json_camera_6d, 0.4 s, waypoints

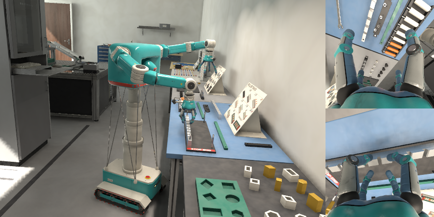R 145 71 1523, -4 96 28, 86 -11 50, 46, tips 0 -29 123, 30 0 123, 0 30 123, -30 0 123. L 358 -302 2105, -6 96 27, -41 23 -88, 126, tips 0 73 123, 73 0 123, 0 -73 123, -73 0 123. Base. Camera 559, 6 -96 -27
{"right": {"position": [0.145, 0.071, 1.523], "rotation": [-0.514, -0.259, 0.818, 0.857, -0.112, 0.504], "gripper": 0.046, "thumb": [0.000, -0.029, 0.123], "index": [0.030, 0.000, 0.123], "middle": [0.000, 0.030, 0.123], "ring": [-0.030, 0.000, 0.123]}, "left": {"position": [0.358, -0.302, 2.105], "rotation": [0.911, 0.167, -0.377, -0.407, 0.226, -0.885], "gripper": 0.126, "thumb": [0.000, 0.073, 0.123], "index": [0.073, 0.000, 0.123], "middle": [0.000, -0.073, 0.123], "ring": [-0.073, 0.000, 0.123]}, "base": [0.000, 0.000, 0.000]}

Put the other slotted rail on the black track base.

{"right": {"position": [0.134, 0.043, 1.521], "rotation": [-0.054, -0.281, 0.958, 0.997, 0.034, 0.067], "gripper": 0.047, "thumb": [0.000, -0.030, 0.123], "index": [0.030, 0.000, 0.123], "middle": [0.000, 0.030, 0.123], "ring": [-0.031, 0.000, 0.123]}, "left": {"position": [0.358, -0.302, 2.105], "rotation": [0.911, 0.166, -0.377, -0.407, 0.226, -0.885], "gripper": 0.126, "thumb": [0.000, 0.073, 0.123], "index": [0.073, 0.000, 0.123], "middle": [0.000, -0.073, 0.123], "ring": [-0.073, 0.000, 0.123]}, "base": [0.000, 0.000, 0.000]}
